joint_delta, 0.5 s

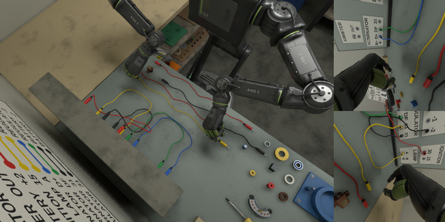R joints 103 36 -123 126 41 -89 71, 446 -212 87, 10 -61 -79, 96 26 -7, 10, tips 15 29 124, 15 64 125, 6 44 74, -10 40 66, -21 39 59. L joints 86 56 -110 129 20 -92 51, 457 301 93, 19 69 -70, -96 27 0, 9, tips 15 -29 124, 15 -64 126, 6 -43 74, -10 -41 66, -21 -39 59. Torso joints 457. Base. Camera 732 302 922, -26 -27 -93, -64 77 -5

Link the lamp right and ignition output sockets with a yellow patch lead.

R411427505445498368660499t500500500i500500500m500500499r500500500l500500500 L426467496444482409606501t500501501i500500500m500500500r500500500l500500500 B500500500
